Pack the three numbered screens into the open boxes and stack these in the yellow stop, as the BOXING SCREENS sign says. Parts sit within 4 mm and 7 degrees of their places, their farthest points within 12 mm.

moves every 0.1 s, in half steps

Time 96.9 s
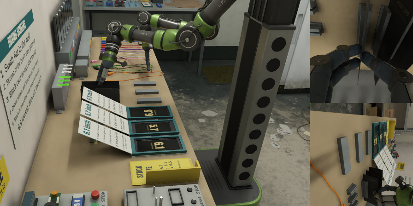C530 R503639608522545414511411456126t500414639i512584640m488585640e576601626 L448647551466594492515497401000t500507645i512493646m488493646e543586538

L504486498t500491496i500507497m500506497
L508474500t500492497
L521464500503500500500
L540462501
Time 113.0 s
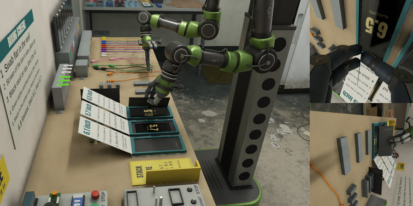C530 R503639608522545414511411456126t500414639i512584640m488585640e576601626 L504643508457576549508557418000t500506645i512493646m488493646e608599524

L530512358542500510500
L529510378536500511500
L523506405529500507500
L516504440517500505500
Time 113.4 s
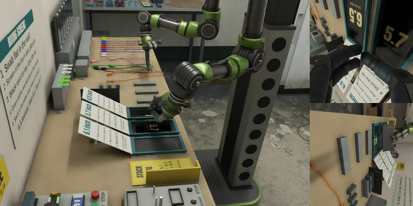C530 R503639608522545414511411456126t500414639i512584640m488585640e576601626 L509644489453561564504574433000t500506645i512493646m488493646e597600524

L510500468
hold
hold
hold
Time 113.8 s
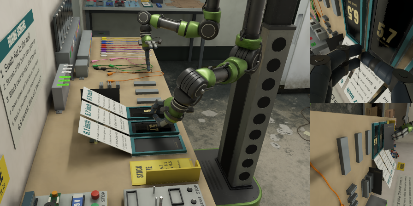C530 R503639608522545414511411456126t500414639i512584640m488585640e576601626 L510645485452558566503576435000t500506645i512493646m488493646e594601522

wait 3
L501500501
hold
hold
L499504501501496499500
L497510500503494497500t500493497m500506497
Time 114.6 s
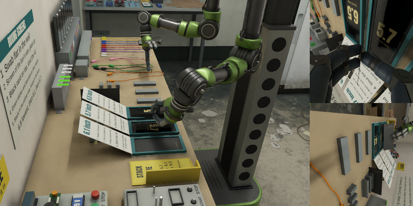C530 R503639608522545414511411456126t500414639i512584640m488585640e576601626 L510645485452558566503576435000t500506645i512493646m488493646e595601522

L497520497
L500524497
L501524499
L503518500
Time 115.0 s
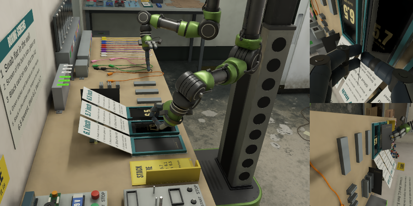C530 R503639608522545414511411456126t500414639i512584640m488585640e576601626 L509648484452558566506577436000t500506645i512493646m488493646e594601522

L504512501
L506506503
L507504504501500499500
L507502504500500497500
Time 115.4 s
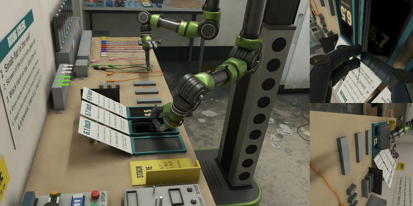C530 R503639608522545414511411456126t500414639i512584640m488585640e576601626 L509650485452558566506577436000t500506645i512493646m488493646e594601522

L504502504501500496500
L500502506500500494500
L497504506501500493500
L496504507501500493500
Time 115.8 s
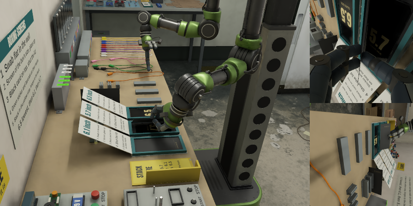C530 R503639608522545414511411456126t500414639i512584640m488585640e576601626 L510650485453559566508577437000t500506645i512493646m488493646e594601522

L496502510
L498500511
hold
hold
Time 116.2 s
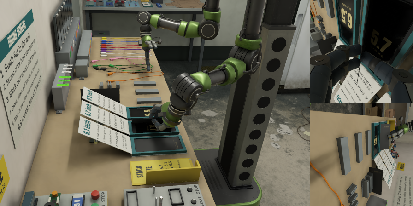C530 R503639608522545414511411456126t500414639i512584640m488585640e576601626 L509651487454560566510577437000t500506645i512493646m488493646e594601521

hold
Lt500495498i500504498m500505498
Lt500498499i500502499m500502499
Lt500501500i500499500m500499500
Lt500502500i500498500m500498500
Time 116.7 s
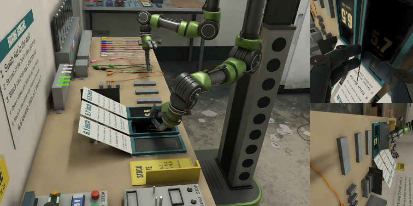C530 R503639608522545414511411456126t500414639i512584640m488585640e576601626 L509651487454560566510577437000t500508645i512492646m488491646e594601522

L501500501t500503500i500497500m500497500
Lt500504500i500496500m500496500
Lt500506500i500495500m500495500
Lm500497500
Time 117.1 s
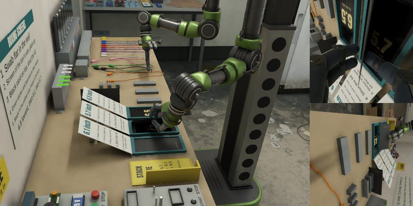C530 R503639608522545414511411456126t500414639i512584640m488585640e576601626 L509651487455560566510577437008t500513645i512488646m488487646e594601522

Li500497501
Lt500502501m500499501
hold
Lt500501500
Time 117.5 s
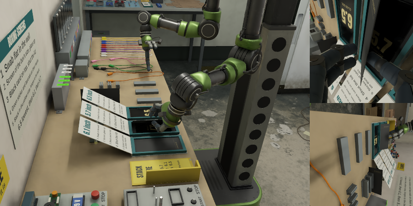C530 R503639608522545414511411456126t500414639i512584640m488585640e576601626 L509651487455560566510577437013t500515646i512485647m488486647e594601522

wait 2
L503498497
L502498491
L503498484
L504500477
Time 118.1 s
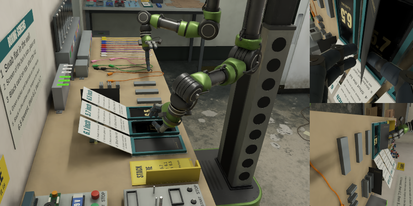C530 R503639608522545414511411456126t500414639i512584640m488585640e576601626 L509651486454560566510577437013t500516645i512485647m488485647e594601521

L506500473
L507498468
L507492468
L505484470
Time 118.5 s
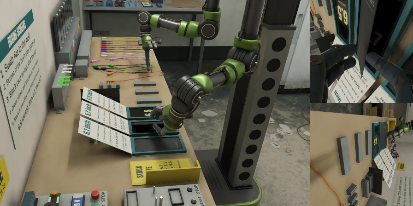C530 R503639608522545414511411456126t500414639i512584640m488585640e576601626 L510651481454560566510577437013t500516645i512485647m488485647e592601519

L506470473494500497500
L508460473487502494500
L513466471475504489500
L517480467465506482500
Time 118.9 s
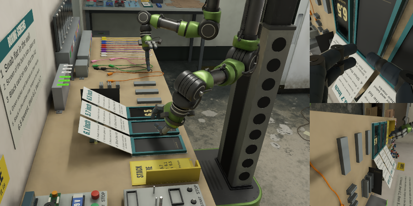C530 R503639608522545414511411456126t500414639i512584640m488585640e576601626 L511647477456563564511574434013t500516645i512485647m488485647e590601518

L519494464459506480500
L521500462455506478500
L521504462453506477500
L521504462453506477500
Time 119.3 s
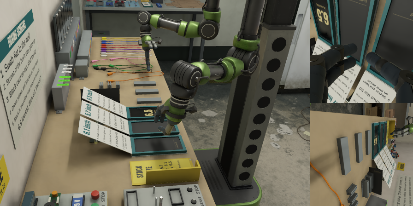C530 R503639608522545414511411456126t500414639i512584640m488585640e576601626 L514646470467582547516554417013t500516645i512485647m488485647e591601518

L521504462453506477500
L521504462453506477500
L521504462452506476500
L521506462451506477500
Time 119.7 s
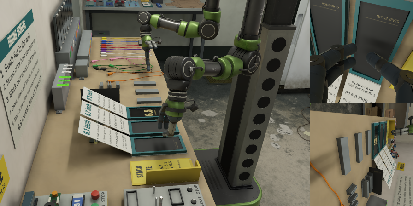C530 R503639608522545414511411456126t500414639i512584640m488585640e576601626 L517647464479594528519532407013t500516645i512485647m488485647e592601519

L521506462452506479500
L521506462453506477500
L522506463455504478500
L519506466456504480500
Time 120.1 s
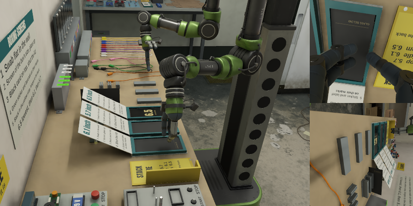C530 R503639608522545414511411456126t500414639i512584640m488585640e576601626 L521648458492600504518505402013t500516645i512485647m488485647e594601520

L517506472464504484500
L513504479474504487500
L508502488
L504500496493502496500
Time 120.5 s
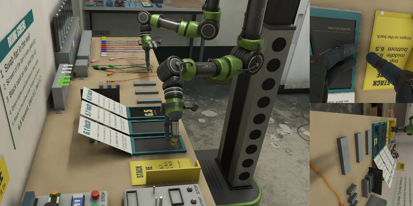C530 R503639608522545414511411456126t500414639i512584640m488585640e576601626 L524649453502599484516484403013t500516645i512485647m488485647e595601520

L501498499
hold
hold
L506504503
L512508505
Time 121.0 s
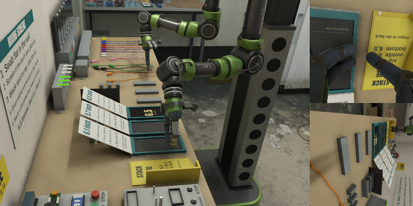C530 R503639608522545414511411456126t500414639i512584640m488585640e576601626 L524649452503599483515483403013t500516645i512485647m488485647e595601520

L520518510
L529524513
L529530513
L526532513
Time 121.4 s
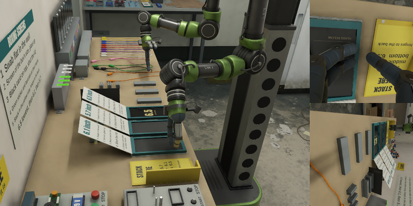C530 R503639608522545414511411456126t500414639i512584640m488585640e576601626 L527653454503599483515483403013t500516645i512485647m488485647e599600522

L515528508
L507522504
L501514501
L497506500
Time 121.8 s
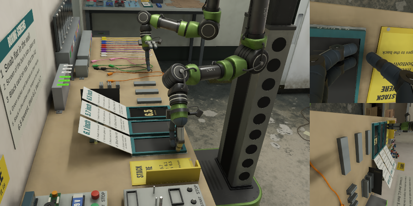C530 R503639608522545414511411456126t500414639i512584640m488585640e576601626 L529657455503599483515483403013t500516645i512485647m488485647e600600523

L497504500
L497502500
L497502500
hold
